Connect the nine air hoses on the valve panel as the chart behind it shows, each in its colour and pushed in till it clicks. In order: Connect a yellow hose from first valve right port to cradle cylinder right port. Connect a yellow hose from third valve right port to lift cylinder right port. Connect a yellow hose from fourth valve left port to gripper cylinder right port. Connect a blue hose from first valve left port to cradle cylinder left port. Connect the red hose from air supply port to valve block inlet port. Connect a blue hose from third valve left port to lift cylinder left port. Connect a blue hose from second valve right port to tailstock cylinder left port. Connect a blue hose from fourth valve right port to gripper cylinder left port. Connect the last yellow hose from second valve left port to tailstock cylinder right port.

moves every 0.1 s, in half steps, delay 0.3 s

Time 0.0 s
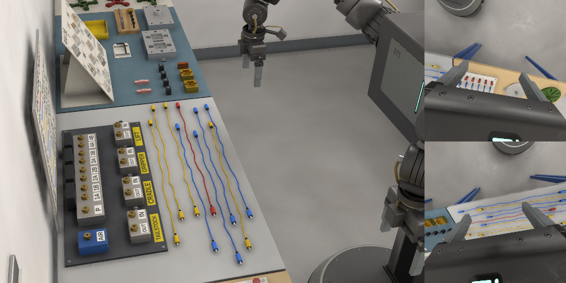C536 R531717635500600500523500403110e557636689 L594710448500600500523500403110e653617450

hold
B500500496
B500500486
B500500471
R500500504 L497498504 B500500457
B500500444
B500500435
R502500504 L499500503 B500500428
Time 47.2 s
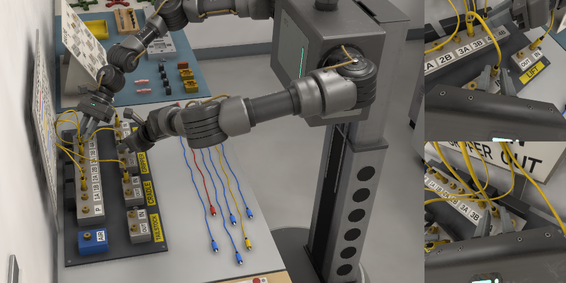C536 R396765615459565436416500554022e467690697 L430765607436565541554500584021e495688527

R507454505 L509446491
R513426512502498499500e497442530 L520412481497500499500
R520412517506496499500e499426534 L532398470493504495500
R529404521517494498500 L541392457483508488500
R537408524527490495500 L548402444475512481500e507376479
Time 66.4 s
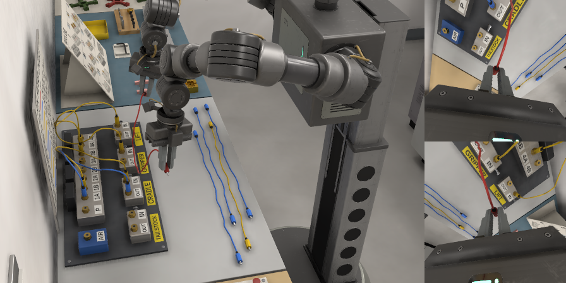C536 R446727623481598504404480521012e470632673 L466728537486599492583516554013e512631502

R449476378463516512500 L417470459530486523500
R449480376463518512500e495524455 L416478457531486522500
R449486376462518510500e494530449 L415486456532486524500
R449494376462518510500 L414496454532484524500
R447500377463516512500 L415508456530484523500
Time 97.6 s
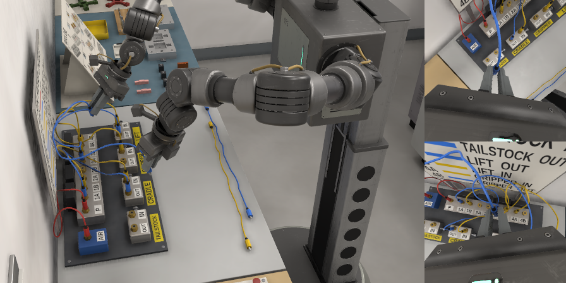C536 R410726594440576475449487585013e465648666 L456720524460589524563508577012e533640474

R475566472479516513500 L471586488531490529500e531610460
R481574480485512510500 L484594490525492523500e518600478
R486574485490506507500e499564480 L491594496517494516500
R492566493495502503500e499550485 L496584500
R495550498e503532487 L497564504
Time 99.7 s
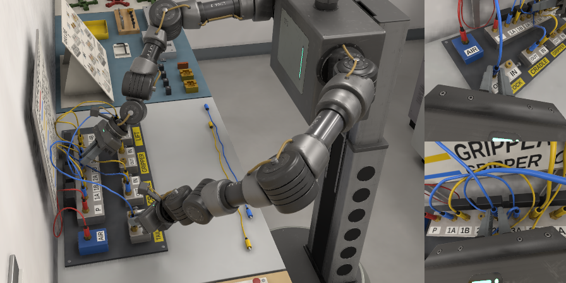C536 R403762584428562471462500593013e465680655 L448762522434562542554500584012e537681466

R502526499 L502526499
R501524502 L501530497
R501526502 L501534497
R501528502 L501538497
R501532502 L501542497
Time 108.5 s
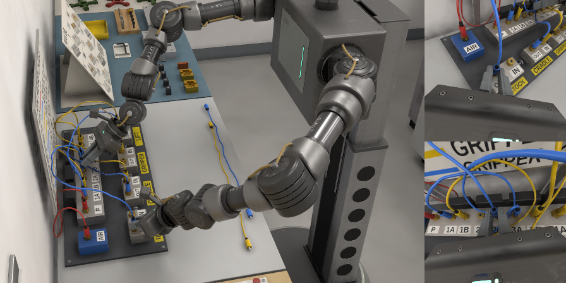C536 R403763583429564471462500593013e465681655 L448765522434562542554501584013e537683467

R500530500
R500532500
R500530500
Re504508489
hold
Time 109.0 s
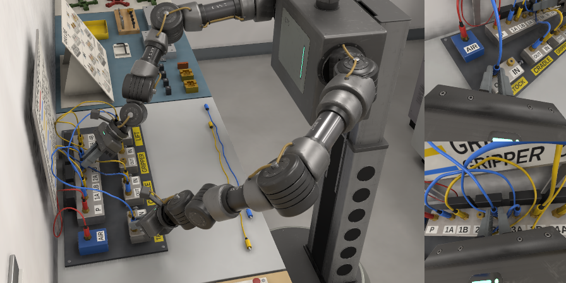C536 R403764583428563471462500593013e465682655 L448765522434562542554501584013e537684467

hold
hold
R501516502
R500504500 L500500500
R502490499
R502474499
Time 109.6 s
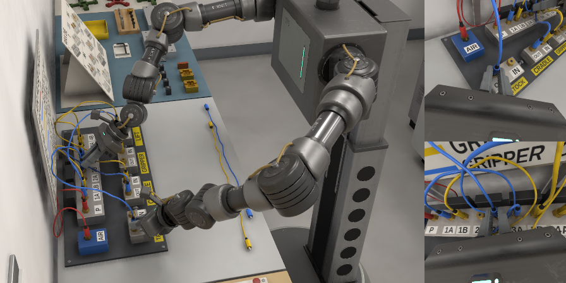C536 R403764583428563471463500593013e465682654 L448765522434562542554501584013e537684467

R499454503
R496440506
R492446511
R491456509
R493474508
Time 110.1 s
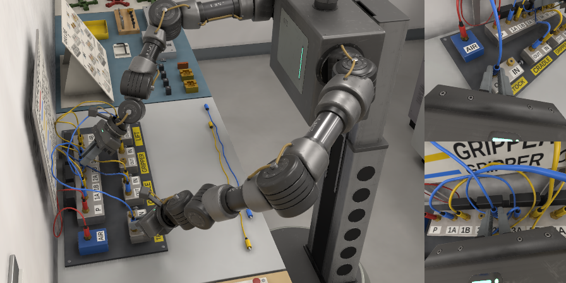C536 R403759584430565471462500592013e464676656 L448765522434562542554500584013e537683467

R497490504
hold
hold
R504522494498500505500
R509542491496500511500
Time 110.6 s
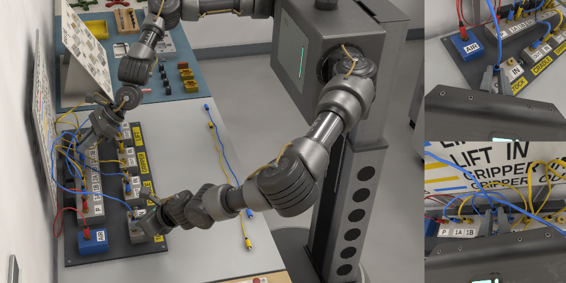C536 R401751585430565471462500593013e464672658 L448765522434563542554500584013e537683466

R511554490496500511500
R508544494497500508500
R504528498497500504500
R502514499
R504504500
R511502499
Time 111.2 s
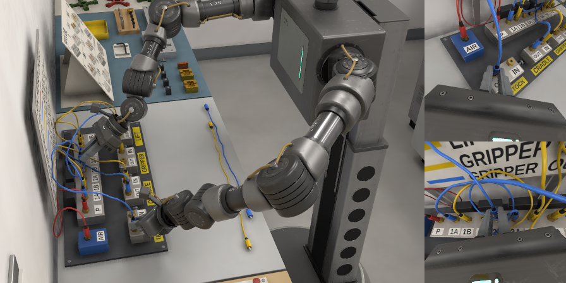C536 R403760583426560470462500593013e464680656 L448765522434563542554500584013e537683466

R514500497
R513500498
R502498499
R490494503e500492496
R486494503
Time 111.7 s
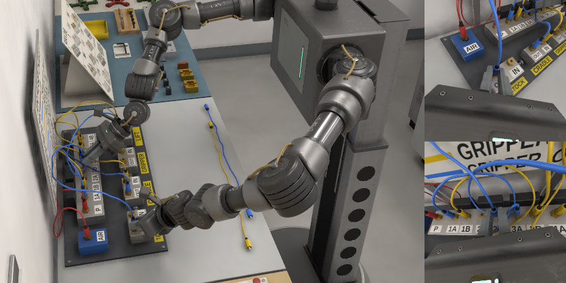C536 R405761583426560469462500592013e464680656 L448765522434563542554500584013e537683466

R489500501
R496508500
R500512500
R503514501
R503514501
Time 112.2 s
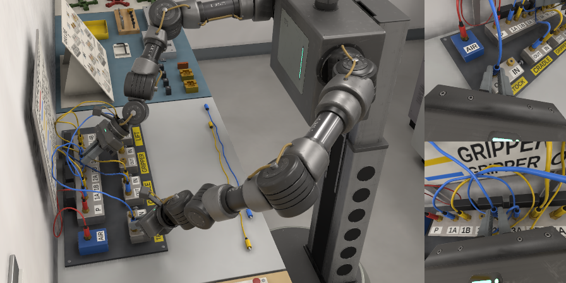C536 R403761583426560469462500592013e465680656 L448765522434563542554500584013e537683466

R501514502
R501516502
R501518502
R500520500
R500522500
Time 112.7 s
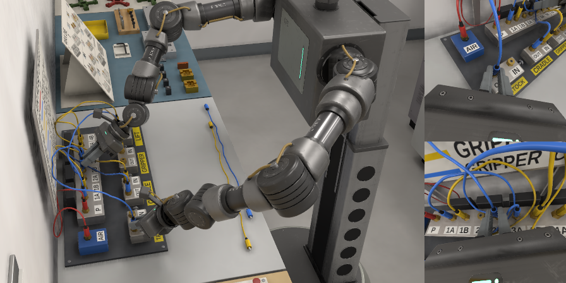C536 R403763583426559469462500593013e465681655 L448765522434563542554500584013e537683467

R500524500
R501528502
R501530502e503522501
hold
R501528502
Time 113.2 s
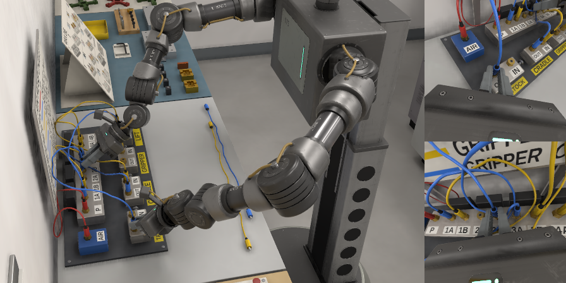C536 R403764583425558469462500593013e465682655 L448765522434562542554501584013e537683467

hold
hold
L497502499
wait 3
L496504500
hold
hold
R500528500
R500524500 L496504500500500500510
R500514500 L496504500500500500509
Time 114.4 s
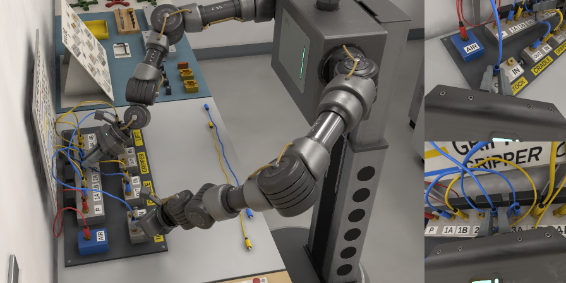C536 R403764583424557469462500593013e465684656 L448765522434562542554501584013e537684467

R500502500
R502486499
R503472501
R505460506500506500500
R511460512499514503500
R516482519500520500500
R516502519500524500500
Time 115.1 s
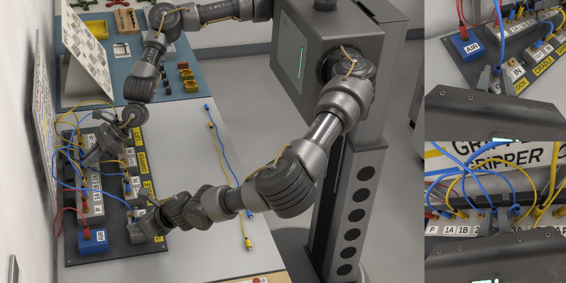C536 R403761583426560470462500593013e464680657 L447766522434563542554500584022e537684467

R513516516500524500500 L499502498
R509522509500522500500
R504522504500514500500
R503520501502508499500
R496512502
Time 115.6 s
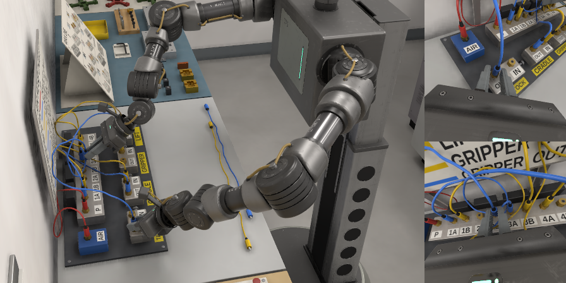C536 R407759587422560482478500598013e465683655 L448765522434562542554500584022e537684467

R493506499500502500500
R487500497
R482500496
R478498496
R478498496
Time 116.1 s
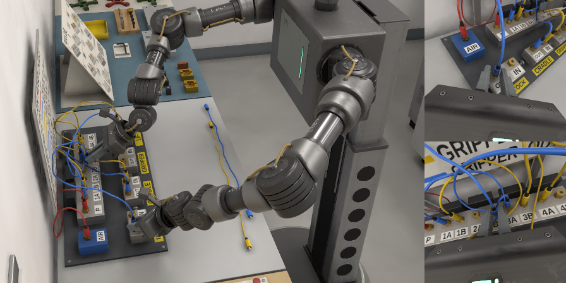C536 R406762587421560487484500599013e466686652 L448765521434562542554500584022e537684467

R478500496
R479500495
R482500496
R485500496
R490500498
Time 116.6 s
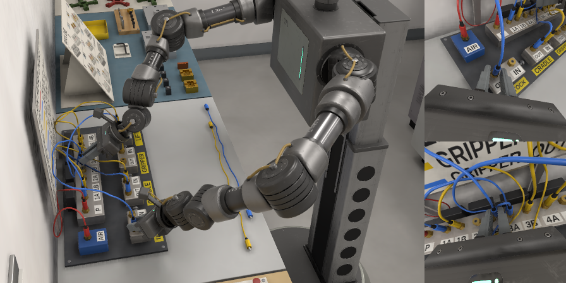C536 R401762586421560487484500599013e467686650 L448765522434562542554500584022e537684467

hold
hold
R500498500
R500492500500496500500
R504484500500490500500
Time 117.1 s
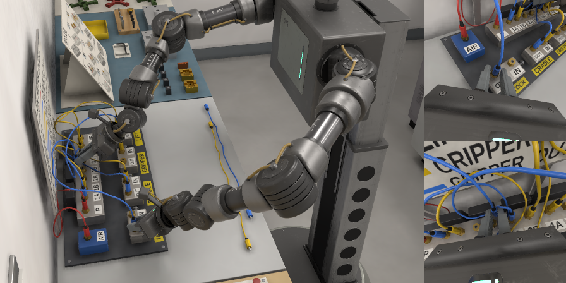C536 R399762586421560487484500599013e467687649 L448765522434562542554500584022e537684467

R509482495500482500500
R516486492500474500500
R520494490498472501500e490474530
R521500489498474501500
R514502493500482500500
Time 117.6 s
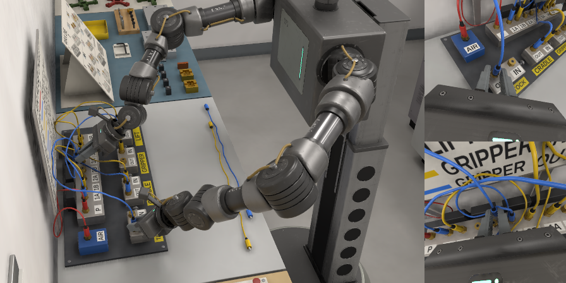C536 R399760585422560482478500598013e466684652 L448765521434562542554500584022e537684467

R506500495
hold
hold
R500504500
R500506500
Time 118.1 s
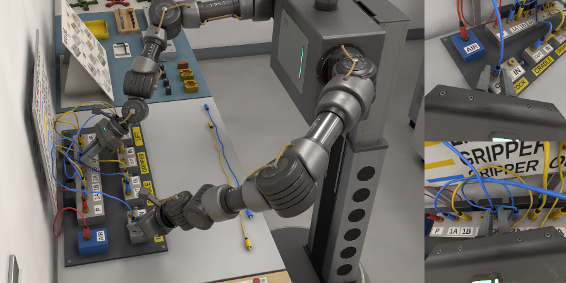C536 R403759583426560469462500592013e464679657 L448765522434562542554500584022e537684467

R501508502
R500508500
R500510500
R502512499
R502514499
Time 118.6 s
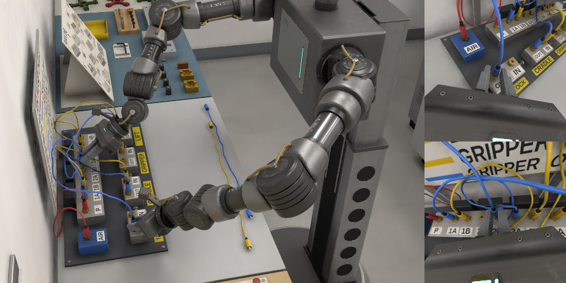C536 R403761584426560469462500592013e464680657 L448765522434562542554500584022e537684467

R502514499
R501514502
R501516502
R501518502
R501520502
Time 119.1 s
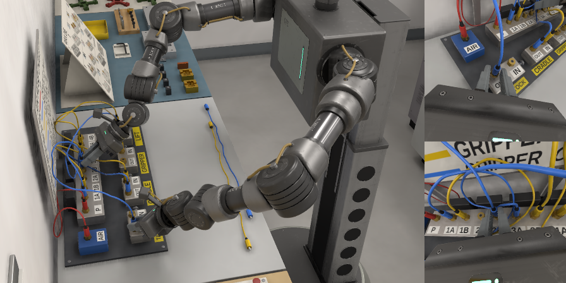C536 R403763583425559469462500592013e465682656 L448765522434562542554501584022e537684467

R501522502
R500526500
R500528500
R500530500
R501526502
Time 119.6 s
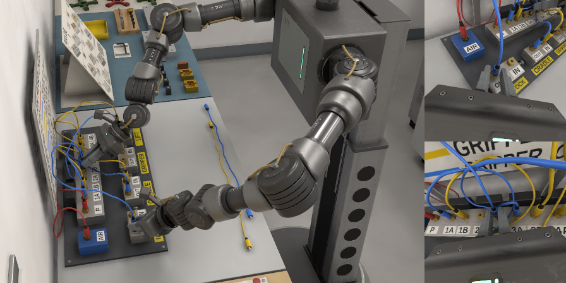C536 R403764583425558469462500593013e465683656 L448765522434562542554501584022e537684467

R501524502
hold
hold
R501514502 L496502500
R500504500502500495510
R500502500502500495509
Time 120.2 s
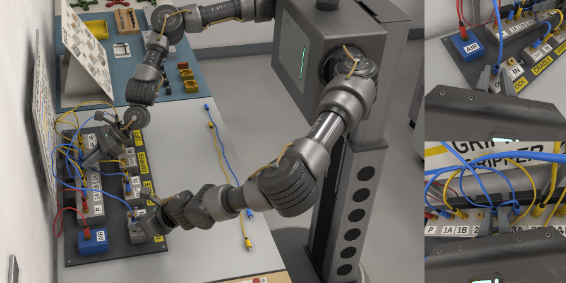C536 R403765583424558469462500593013e465684656 L448765522434562542554501584022e537684467

hold
hold
hold
hold
hold
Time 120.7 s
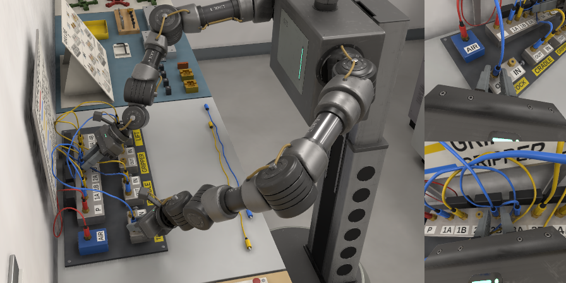C536 R403765583426560469462500593022e465684656 L448765522434562542554500584022e537684467

R506476504 L504482500
R513448507 L511458499499500498500
R522414518502498499500e486428534 L519432497
R535402529505496497500 L524420499498502496500
R547396544513490494500 L527416500493504495500
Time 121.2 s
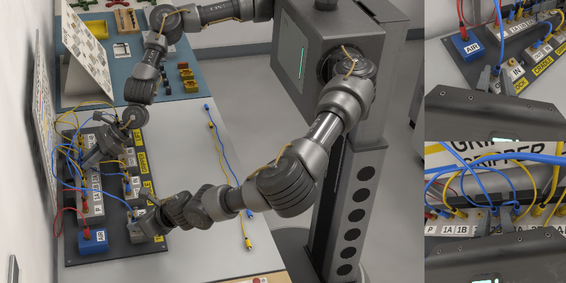C536 R404763583426560469462500592022e464681658 L448764521434563542554500584022e538682466

R554410553521484489500 L531418504486508489500
R558424562527480486500 L537426506478510484500
R561438568530476485500 L541432511472512480500e493414508
R566452572532476484500 L548440511469514478500e484410517
R568460578534476483500 L555444515469514478500e480412523
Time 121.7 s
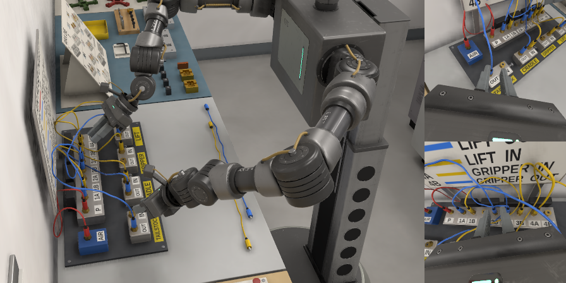C536 R412742591430564469456495590022e463664667 L454747521437567540556502583022e543671462

R572472580533476481500 L563454518470514477500e479418529
R570478581533476481500 L566464520470514477500
R571488583533476481500 L569474521468514476500
R571494583534476483500e519454533 L571482525468514476500
R574502584532474484500e519460533 L573492528468514476500
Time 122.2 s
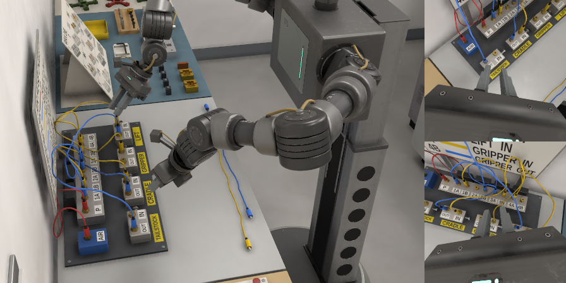C536 R430730610446581476436480574022e467643682 L467732524455585527566512574022e540648467

R574506584531474482500 L574500527468514476500
R574512584533474481500 L574510527468514476500
R571514583533476481500 L573516528469514478500
R571520583534476483500 L570522527469514478500e431464589
R568524582534476483500 L569528526469514478500e427472600
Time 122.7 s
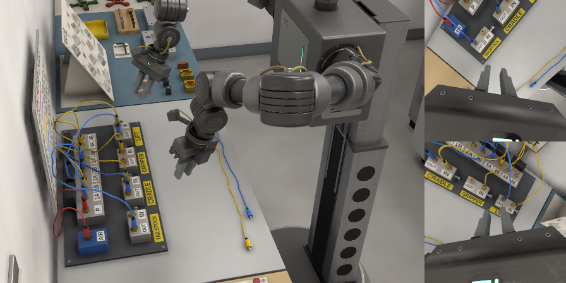C536 R445729627460591487421473556022e470635689 L482729530472595510575516564022e532636476

R568530582534476483500 L566532525470514477500
R569534579533474481500 L564536526470514477500
R566538578531476482500e494508487 L560540526470514477500
R565540575531476482500 L557544525469514478500
R566544577532476484500 L556550523469514478500
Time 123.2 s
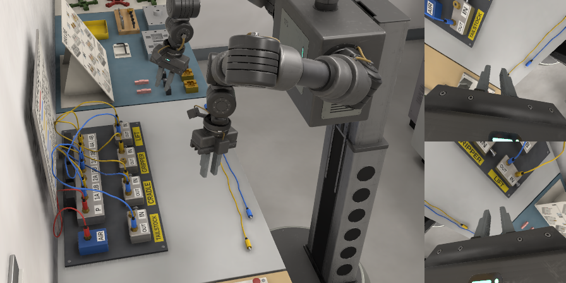C536 R463734648475596508408473528022e472634692 L501735536490598485586516549022e513629502

R564548573532474484500 L554552522469514478500
R561552572532476484500 L550554520469514478500
R559556569532476484500 L547556519470514480500
R558562567532476484500e474576435 L545560518471514479500e469586621
R556566562532476484500e478576417 L544562516471512479500
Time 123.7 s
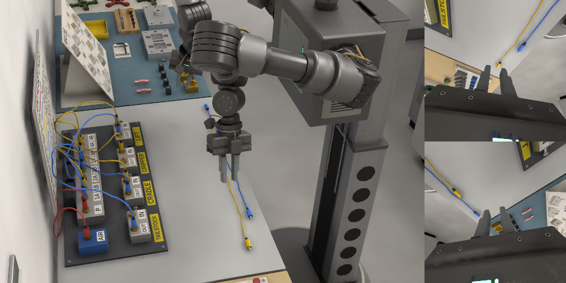C536 R477743664483595526402481505022e469638687 L513745541503593463593511536022e499637526

R554570558527480486500e482584424 L541564515475510481500
R548570552520484490500e487594444 L536562513482508487500
R539560541511492495500 L525554510489506492500
R527548531505496497500 L520542508
R515528517 L511524504497502499500
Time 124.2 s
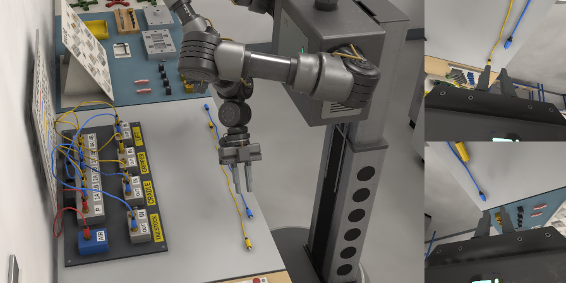C536 R491759680488588546402496483022e463656672 L524759545513579441597502524022e492658554

hold
R502502499500500500500
hold
hold
R500514500 L500514500
